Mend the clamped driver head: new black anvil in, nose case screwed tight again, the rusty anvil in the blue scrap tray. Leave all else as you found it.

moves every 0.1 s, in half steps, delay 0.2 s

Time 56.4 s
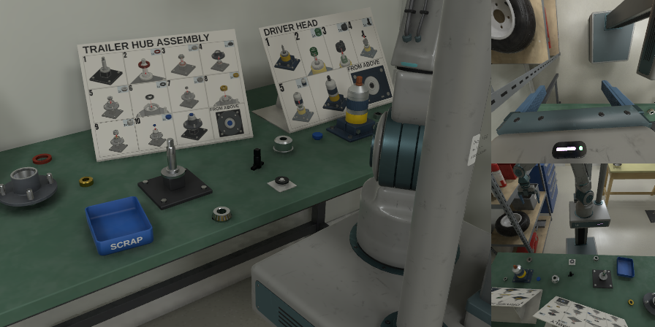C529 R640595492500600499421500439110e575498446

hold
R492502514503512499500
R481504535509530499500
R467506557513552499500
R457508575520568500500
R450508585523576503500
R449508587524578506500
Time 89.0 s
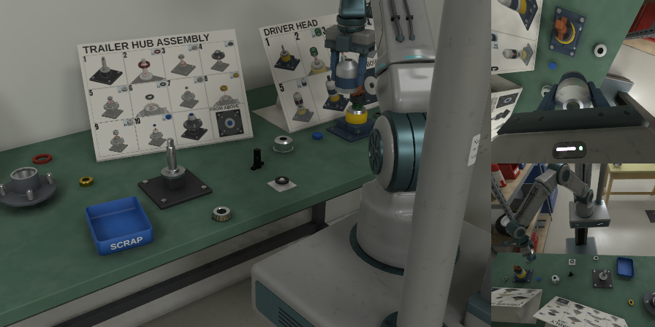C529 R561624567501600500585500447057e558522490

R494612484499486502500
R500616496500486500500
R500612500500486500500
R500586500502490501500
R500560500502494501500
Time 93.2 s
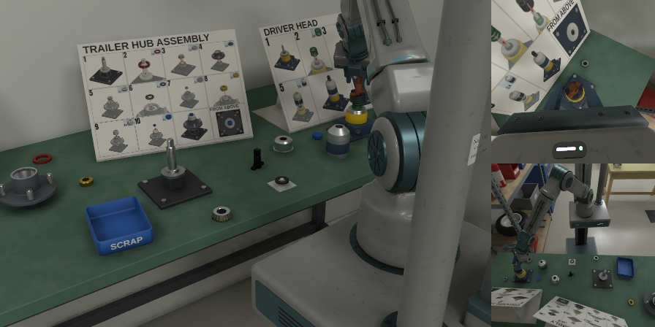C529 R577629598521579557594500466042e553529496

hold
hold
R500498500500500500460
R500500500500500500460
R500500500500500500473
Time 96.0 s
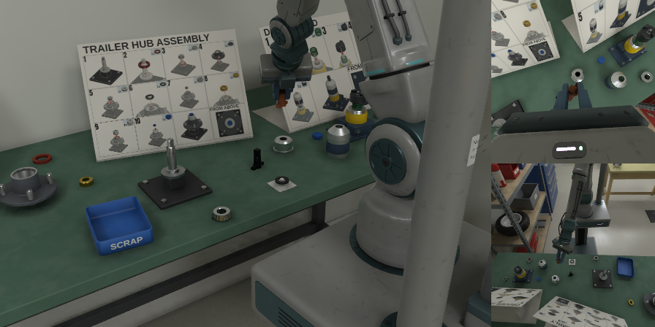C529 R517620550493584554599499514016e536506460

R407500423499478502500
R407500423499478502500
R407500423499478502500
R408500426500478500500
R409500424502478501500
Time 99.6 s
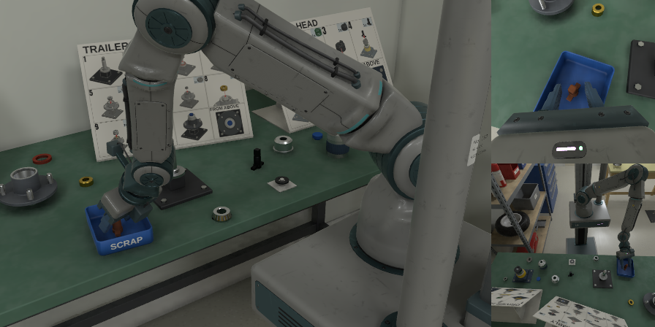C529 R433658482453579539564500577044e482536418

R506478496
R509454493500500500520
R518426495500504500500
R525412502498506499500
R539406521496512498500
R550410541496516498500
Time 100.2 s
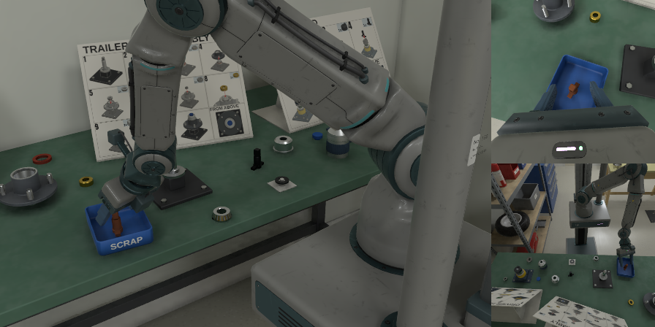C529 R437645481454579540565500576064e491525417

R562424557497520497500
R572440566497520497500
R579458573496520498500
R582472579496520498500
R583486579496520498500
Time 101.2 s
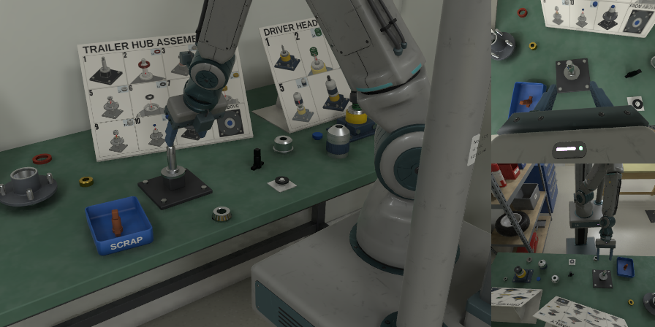C529 R475625516472583548587501549064e518506440

R585514580501520498500
R582526577500520500500
R578544571500520500500e494528565
R572558566500520500500e480540566
R558570553501520498500e461550560
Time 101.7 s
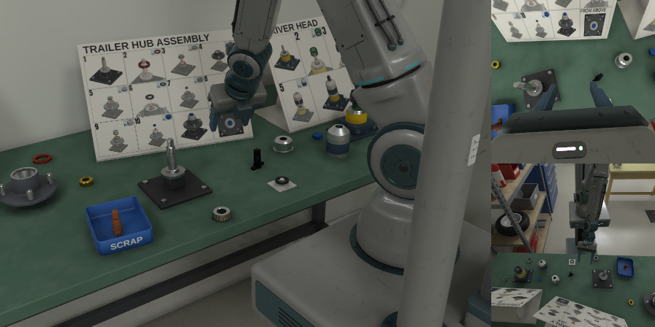C529 R497630536481583552595501532064e522510456

R544570539501518498500
R528556525503512499500
R518538514502508501500
R507518505
hold
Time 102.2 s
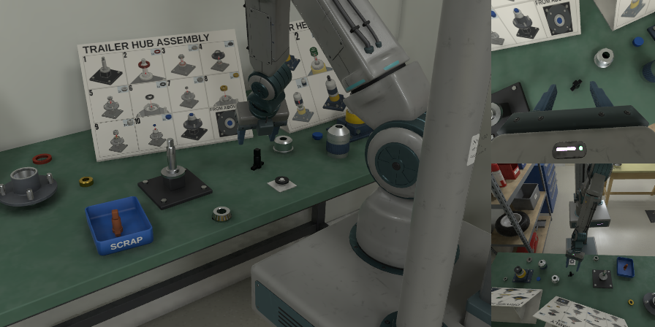C529 R508645545489583554598500520064e513521468

R500500500
hold
hold
hold
R498510504500500500480
R497524507
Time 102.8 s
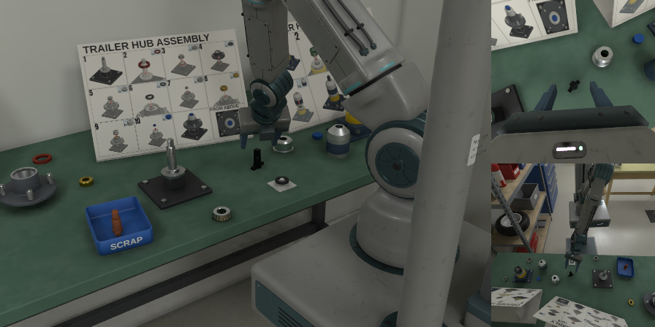C529 R508647545489583554598500519064e512522468

R495538511
R497542512
R497540512
R496534509
R498524506
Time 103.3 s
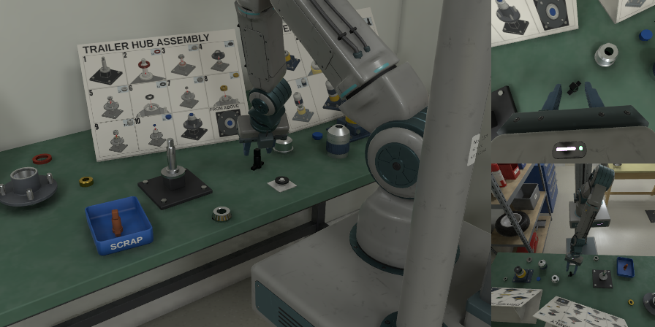C529 R507655548489583554598500519044e508529473

R498512504
R501504503
hold
R500500500
R500500500500500500460
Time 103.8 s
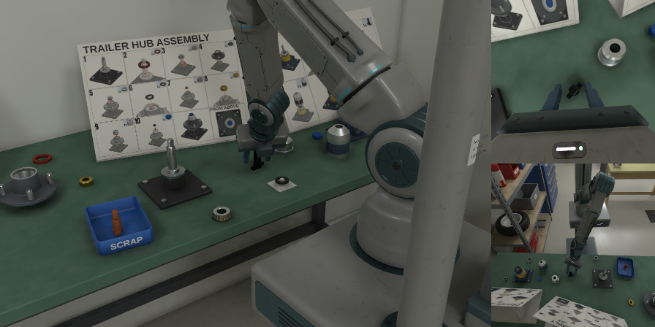C529 R507659549489583554598500519044e506532475

R500500500500500500460
R500500500500500500460
R500500500500500500483
hold
hold
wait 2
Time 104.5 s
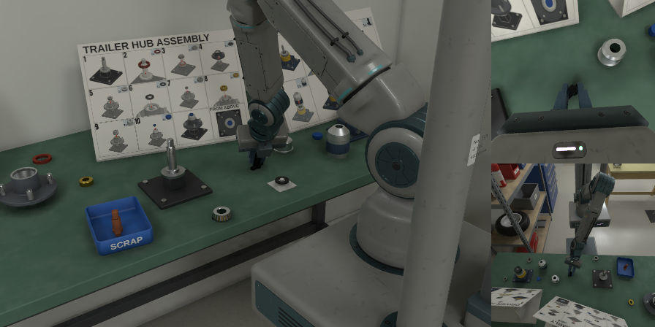C529 R507659549489583554598500519017e506533475

R500480500
R502458501
R514432508500504500500
R526414516500506500500
R542404524498510499500
R554402532498512499500
R567412542500512500500
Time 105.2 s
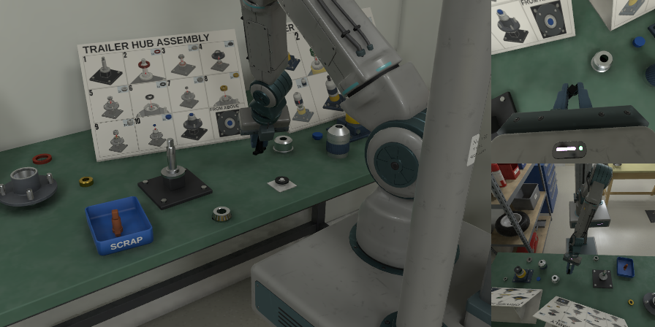C529 R510644551491583555599500516017e518519470

R575424548500510500500
R586442554499512502500
R592454559499512502500
R598474562500512500500
R599486562500512500500
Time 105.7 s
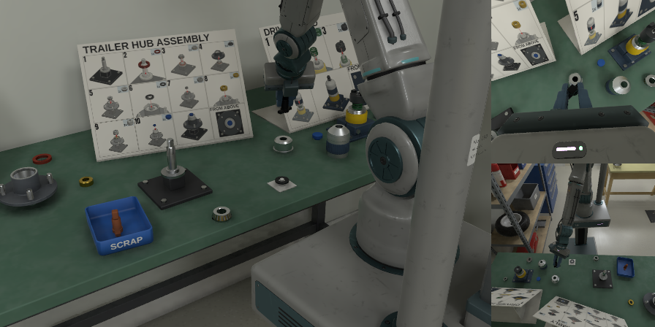C529 R529624563497584555600500505017e544510472

R599496562500512500500e560520537
R601498563502512501500
R599502562502512501500
R599502562502512501500
R592502559500510500500
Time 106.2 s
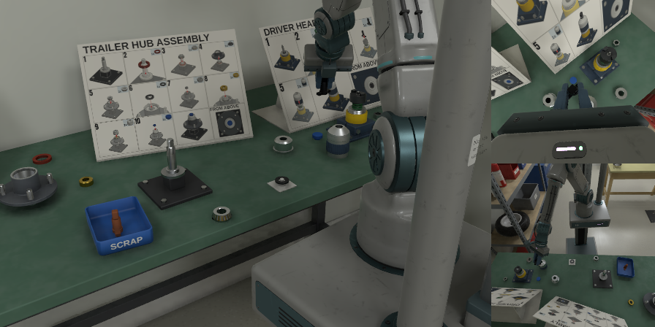C529 R555622579502584555600501494017e562515482

R581504550501508498500
R559508536503508499500
R534512521
R515508511
hold
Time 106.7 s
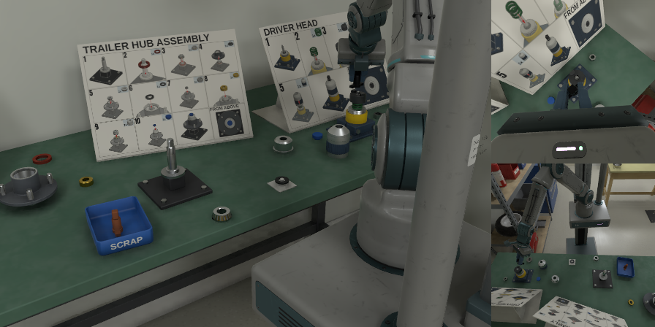C529 R576624592507583555599501486017e572522489

hold
hold
hold
hold
hold
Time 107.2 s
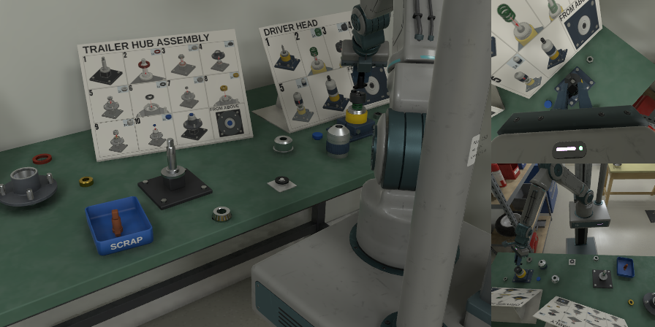C529 R577624592507583555599500486017e573523489

R501504513
R503510529
R503518534
R502518525
R502514512
R500510504
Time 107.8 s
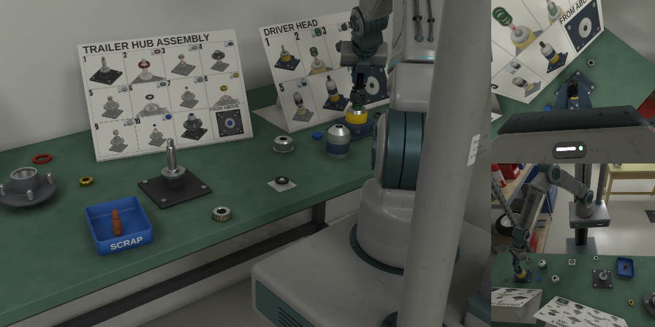C529 R577628598507583555599500486017e574528494

R499508502
R500508500
R500508500
R500510500
R500510500
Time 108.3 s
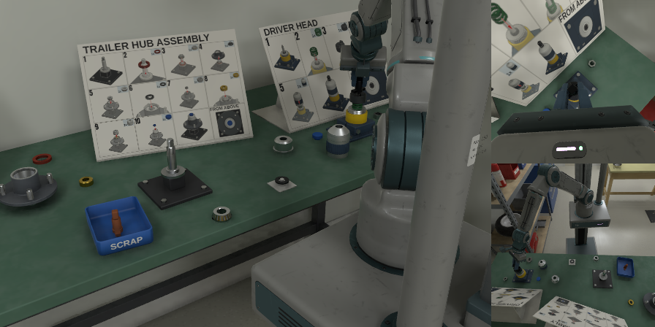C529 R577630599507583555599500486017e573529495

R501508498
R501504498
hold
hold
R501504498497502501533
hold
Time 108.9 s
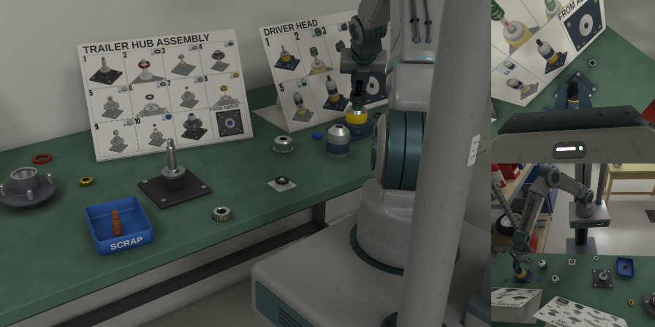C529 R577631599507583555599500486017e573530496

R500502500500500500500
hold
hold
R500500500
hold
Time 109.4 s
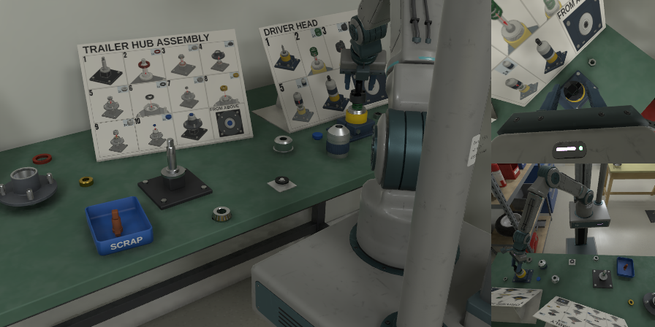C529 R577632599508583555599500486050e573530496

hold
R500478496
R497456488497500501540
R487444468492502503540
R474452445482504505535
R458480421471508507500
R449510402461510509500e487476479
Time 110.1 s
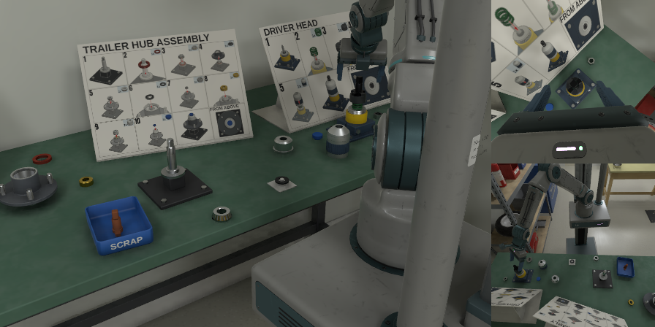C529 R575623593507586550599502484099e574523490

R446538398454512511500e487492494
R448554404454512511500e492508509
R459566419457512510500e495524526
R469570436462510508500
R481560459470508504500
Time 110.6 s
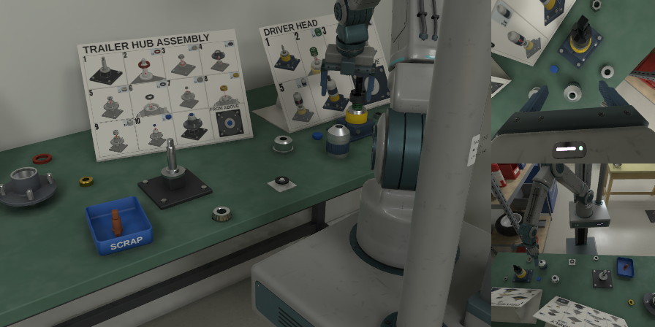C529 R562631569502599516596502473099e572522489

R488542477480506502500
R496520489490504502500
hold
hold
hold
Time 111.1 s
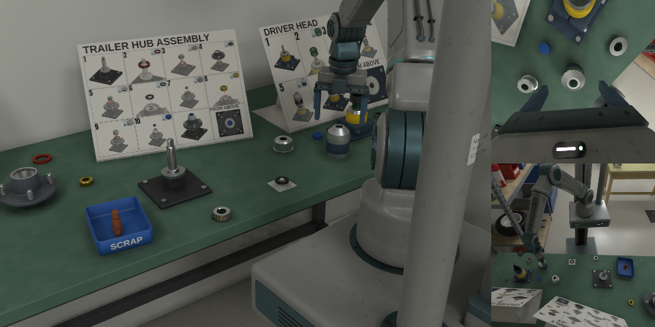C529 R560641563500600500595500468099e572528494

hold
R500520500
R500540500500500500476
R499558502
R500560500
R500556500
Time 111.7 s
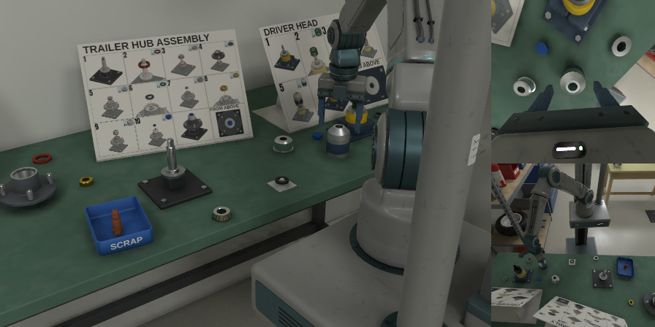C529 R559648563500600500595500468075e572532497

R500544500
R500530500
R500516500
R500508500
hold
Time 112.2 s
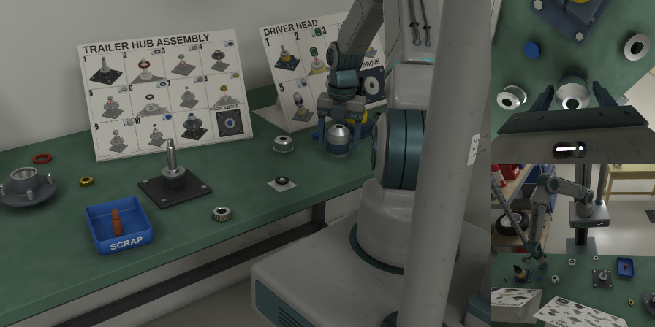C529 R560658563500600500595500468075e572537501

hold
R498498499500500500460
R498498499500500500460
R500500500500500500460
R500500500500500500490
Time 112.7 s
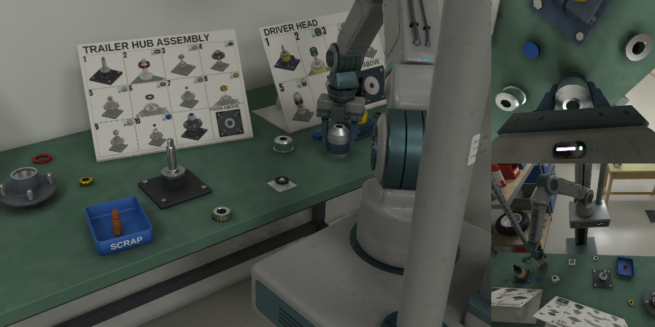C529 R559658563500600500595500468057e572537501

R500500500500500500490
R500500500500500500490
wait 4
R500484500
R500464500
R501432503500498500500
R502410505
R506396507500498500500
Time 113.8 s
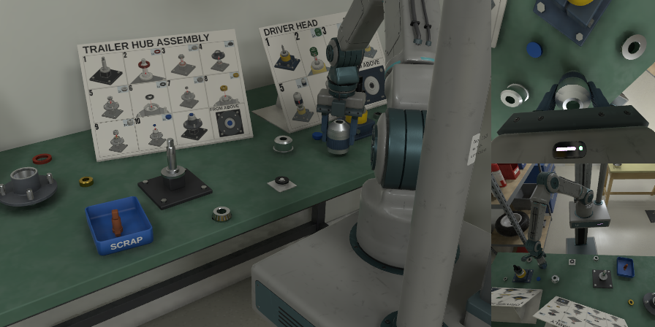C529 R559651563500600500595500469057e572534499

R505394509500496500500
R506394511
R509398519498496499500
R518406534
R525418552500498500500
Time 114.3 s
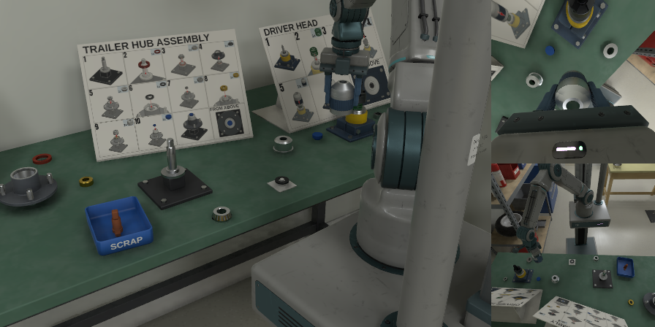C529 R561622567500600500596500472057e573523490

R535438570500498500500
R542458584500496500500
R546480591500496500500
R545498593
R539524578503498499500
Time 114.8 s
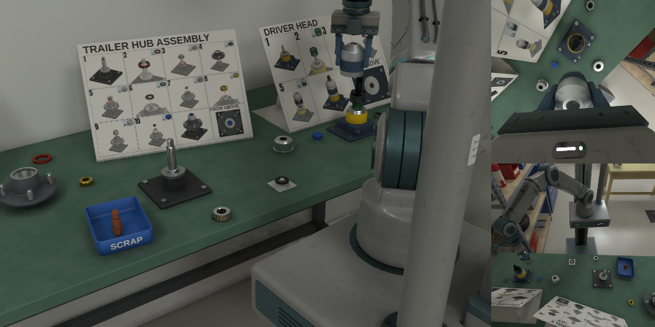C529 R570610584500600499596500474057e575534498

R529542558503498499500
R517544531
R507534514501498498500
R501516503
hold
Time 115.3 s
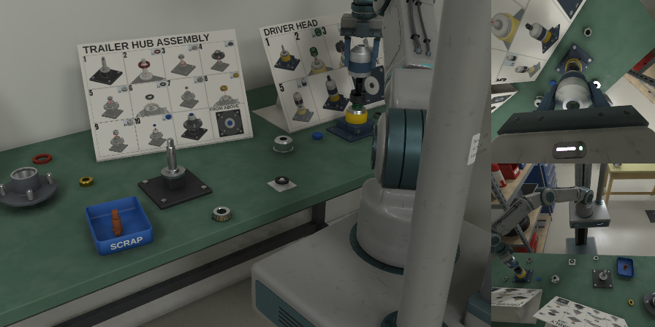C529 R577619597501600500597499476057e575553509

hold
hold
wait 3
R500516500
R501532503
R503550503
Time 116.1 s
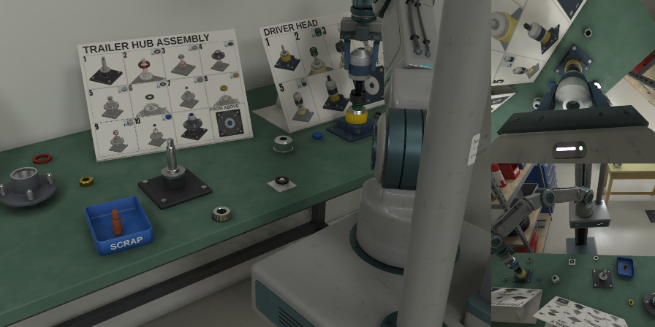C529 R577620597501600500597499476057e575554509

R503554503
R502556501
R500550500
R501544498
R501538498
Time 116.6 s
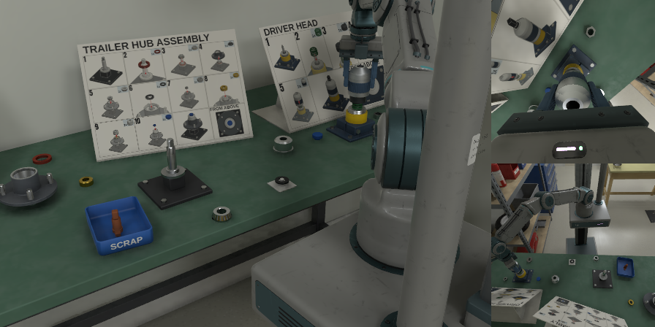C529 R577635598501600500597499476057e576559511

R500530500
R500524500
R500518500
R502512501
hold
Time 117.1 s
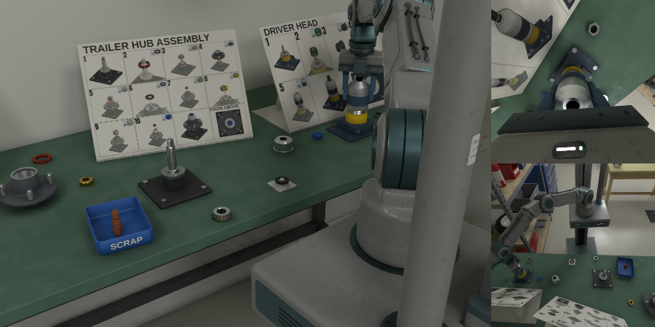C529 R577641598501600500597499476057e576561512

R501502503
hold
hold
R501502503500524500500
R501502503500550500500
R501502503500578500500
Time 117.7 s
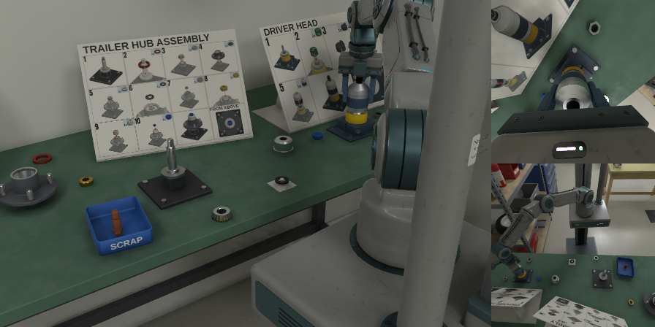C529 R577642597501600500596499470057e576562512

R501502503500598500500
R501502503500610500500
R501502503500614500500
R501502503500614500500
R501502503502614501500
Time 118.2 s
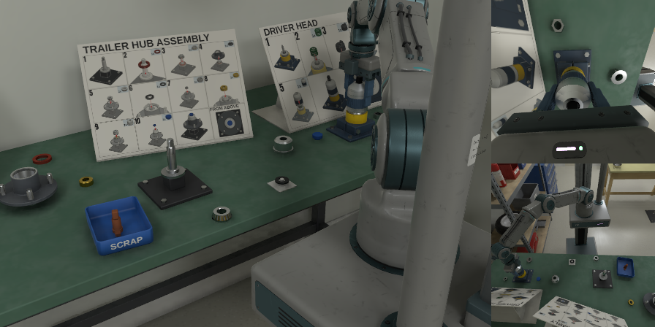C529 R577642597501600500531499405057e573561513

R501502503502614501500
R501502503502614501500
R501500503502612501500
R501500503502612501500
R501500503502612501500
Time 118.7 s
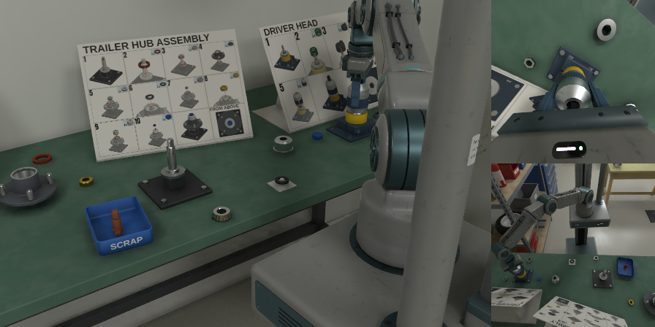C529 R577642597501600500436500423057e569561513

R501500503502614501500
R501500503502614501500
R501500503500612500500
R501500503500612500500
R501500503502612501500
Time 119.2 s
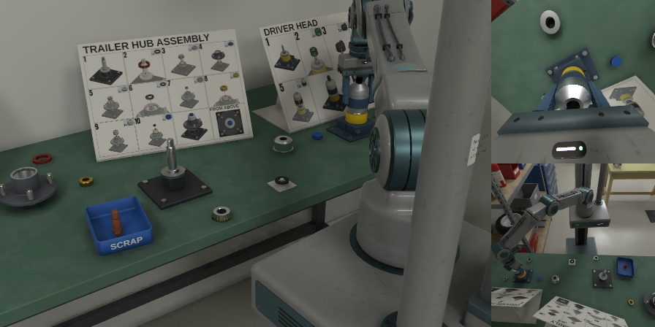C529 R577642597501600500401501513057e565561513

R501500503500612500500
R501500503500612500500
R501500503500614500500
R501500503500614500500
R501500503500612500500
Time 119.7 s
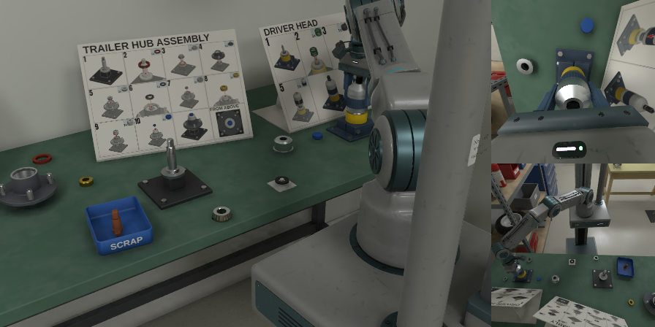C529 R577642597501600500449501586057e561562514

R501500503500612500500
R501500503500612500500
R501500503500612500500
R501500503500612500500
R501500503500614500500e482512501
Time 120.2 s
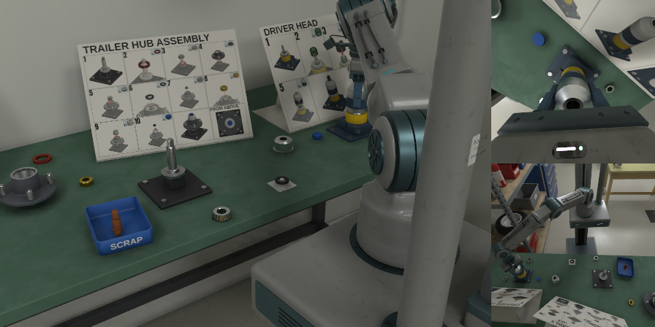C529 R577642597501600500554500584057e558563514

R501500503500614500500
R501500503500610500500
R501500503500596500500
R501500503500580500500
R501500503502554501500
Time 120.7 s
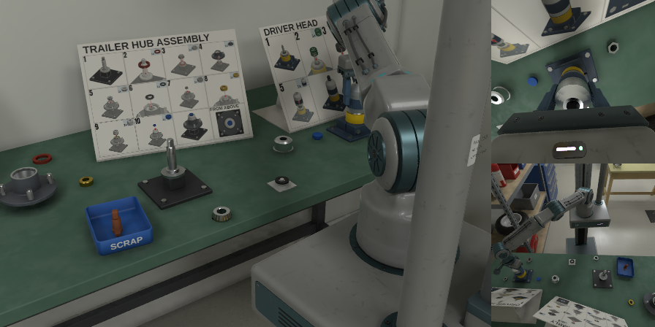C529 R577642597501600500600499506057e554565514

R501500503500532500517
R501500503500514500500
hold
hold
hold
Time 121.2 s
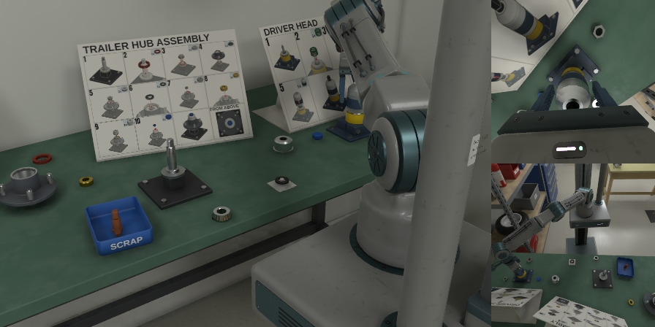C529 R578642598501600500599499485074e554566514

hold
R500500500500474500500
R500500500500444500500
R500498500500414500500
R500498500500396500500
R500500500500388500500
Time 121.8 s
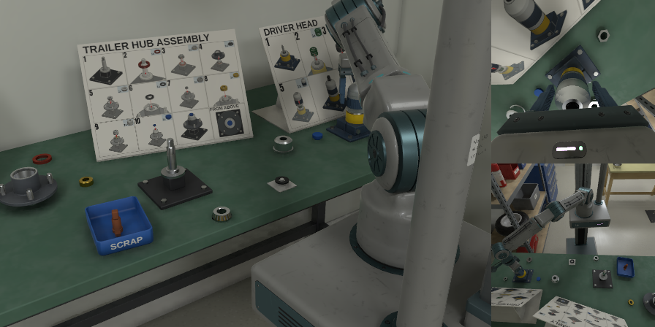C529 R578642598501600500598499521074e555566514

R500500500500386500500
R500500500500386500500
R500498500500386500500
R498500499500386500500
R498500499500386500500
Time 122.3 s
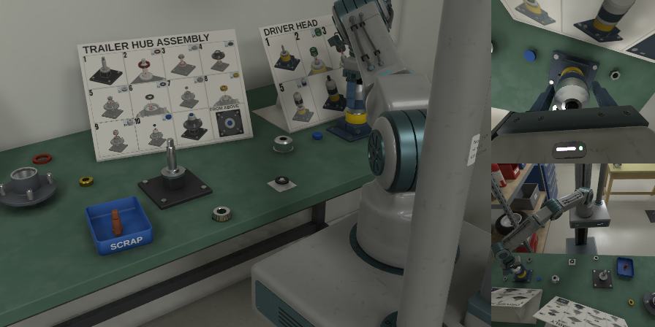C529 R578642598501600500543500590074e558564514

R501500498500386500500
R500498500500386500500
R500498500500386500500
R500500500500386500500
R500500500500384500500
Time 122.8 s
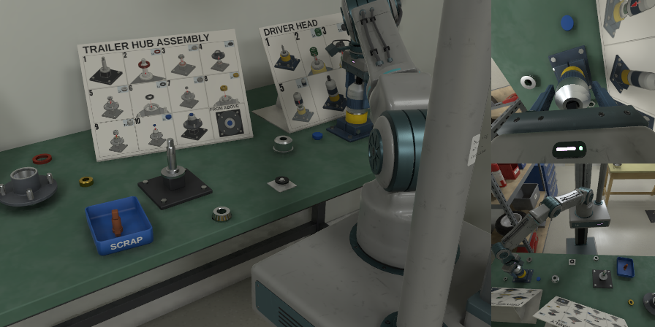C529 R577642598501600500445500583074e562562513

R500500500500384500500
R500500500500386500500
R500500500500386500500
R500500500501386498500
R501500498501388498500
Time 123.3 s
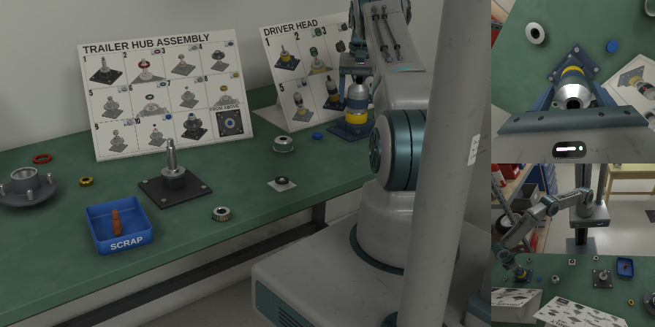C529 R577642598501600500400501495074e566561513

R501500498500398500500
R500498500500412500500
R499498502500438500500
R500500500500462500460
R500500500500482500460
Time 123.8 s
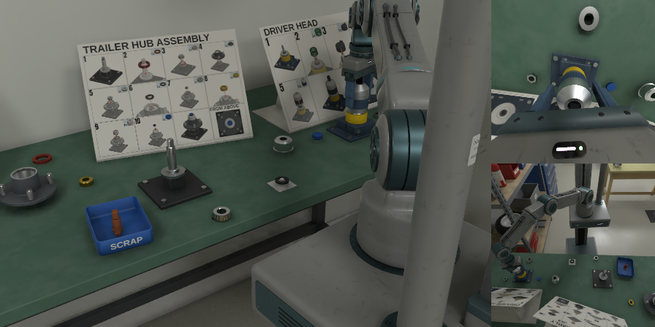C529 R577642598501600500445500417074e569561513

R501500498500494500460
R501500503501500498490
R501500503501500498490
R501500503501500498490
hold
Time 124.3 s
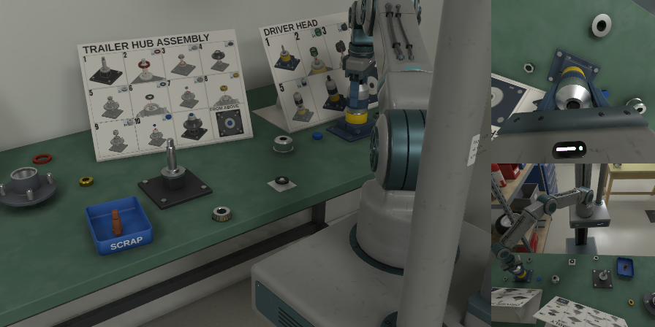C529 R577642597501600500452500412057e570561513

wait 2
R501500503501526498500
R501500503500554500500
R501500503500580500500
R501500503500596500500
R501500503500606500500
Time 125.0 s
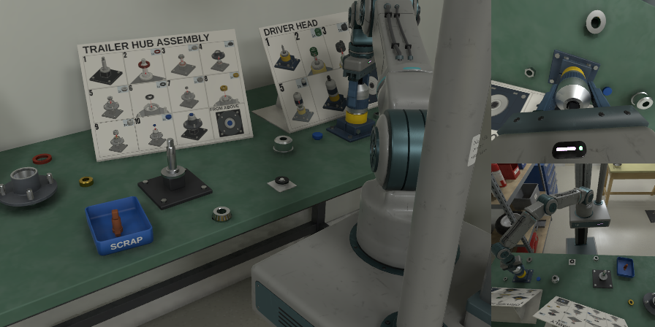C529 R577642597501600500427500432057e568561513

R501500503500608500500e478502501
R501500503500608500500
R501500503500608500500
R501500503500608500500
R501500503500608500500
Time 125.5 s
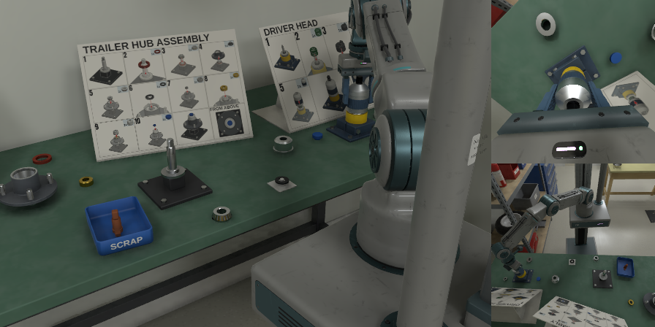C529 R577642597501600500400501510057e564561513

R501500503500610500500
R501500503500610500500
R501500503500608500500
R501500503500608500500
R501498503499608502500
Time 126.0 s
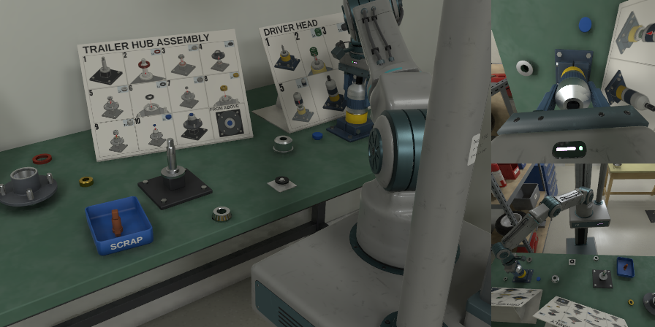C529 R577642597501600500459500591057e560562514

R501498503499608502500
R501498503500608500500
R501498503500608500500
R501498503500608500500
R501498503500608500500
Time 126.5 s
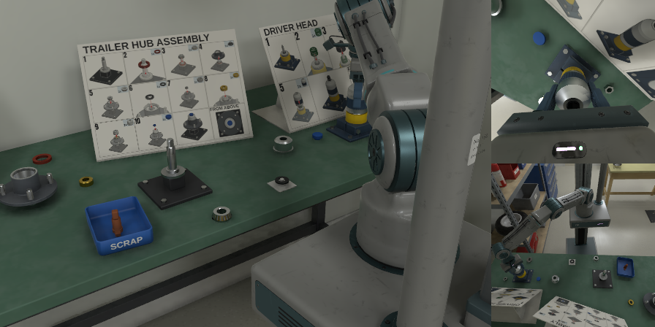C529 R577642597501600500542500591057e557564514

R501498503502608501500
R501498503502606501500
R501498503502596501500
R501498503502578501500
R501498503502552501500
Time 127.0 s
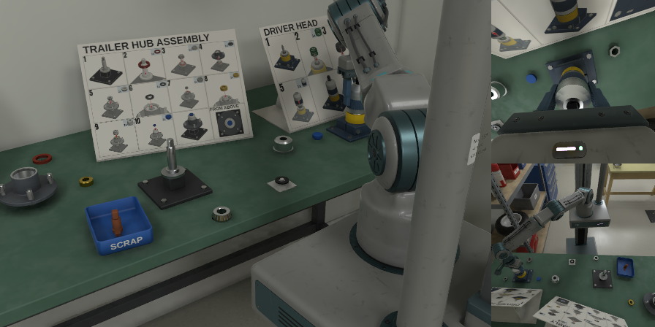C529 R577642597501600500599499512057e554565514

R501498503502530501517
R501498503502516501500
hold
hold
hold
